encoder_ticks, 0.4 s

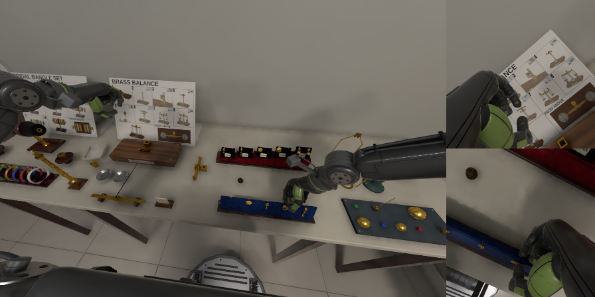R joints -53 137 25 127 94 -33 76, 322 -180 51, -54 27 -79, 82 -2 -57, 4, tips 18 33 107, 18 60 108, 6 44 75, -10 40 66, -21 39 60. L joints 20 80 2 109 78 -56 11, 502 412 270, 37 -7 -93, -91 17 -37, 6, tips 18 -32 106, 18 -63 108, 6 -43 74, -10 -40 66, -22 -40 59. Torso joints 443. Base. Camera 101 10 552, 68 7 -73, 11 -99 0
1445,3602,2329,3492,3115,1674,2907,4,18,33,107,18,60,108,6,44,75,-10,40,66,-21,39,60,2276,2953,2069,3289,2930,1414,2171,6,18,-32,106,18,-63,108,6,-43,74,-10,-40,66,-22,-40,59,443,0,0,2048

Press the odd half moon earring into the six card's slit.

1445,3602,2329,3492,3115,1674,2907,0,18,37,107,19,52,108,6,44,74,-10,40,67,-20,39,59,2275,2953,2069,3289,2930,1414,2171,6,17,-32,106,18,-62,108,6,-43,73,-10,-40,65,-21,-39,58,443,0,0,2048
